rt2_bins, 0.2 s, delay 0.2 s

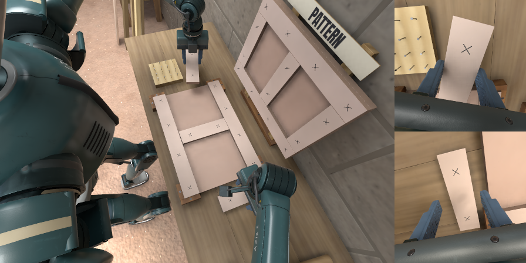R 435 -252 73, 0 1 -100, 0 100 1, 61. L 457 289 81, 1 0 -100, 95 -30 1, 49. Base. Camera 252 -264 646, 19 39 -90, 94 -34 5

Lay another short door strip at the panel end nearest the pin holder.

0 128 128 128 128 128 128 113 116 119 128 128 128 99 167 128 128 128
